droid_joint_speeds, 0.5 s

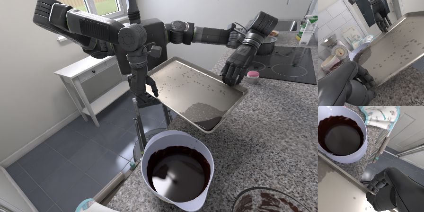R joints 129 14 -122 91 -55 71 -59, 445 -3 209, -25 52 -82, 45 -69 -57, 0, tips 16 44 122, 20 61 125, 5 56 125, -13 55 122, -28 57 109. L joints 62 65 -39 96 109 -81 -27, 447 294 204, -5 -18 -98, -54 84 -12, 3, tips 15 -37 123, 20 -55 124, 4 -56 124, -13 -56 121, -28 -57 109. Torso joints 343. Camera 951 -54 543, -79 9 -61, 21 97 -13

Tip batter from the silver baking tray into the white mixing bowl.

[-0.27, -0.38, 0.06, -0.10, -0.44, -0.27, 0.23, 1.00, 0.000, 0.000, 0.000, 0.000, 0.000, 0.000, 0.000, 0.000, 0.000, 0.000, 0.000, 0.000, 0.000, 0.000, 0.000, -0.77, 0.77, 0.04, 0.20, 0.51, 0.86, -0.69, 1.00, 0.000, 0.000, 0.000, 0.000, 0.000, 0.000, 0.000, 0.000, 0.000, 0.000, 0.000, 0.000, 0.000, 0.000, 0.000, -0.002]
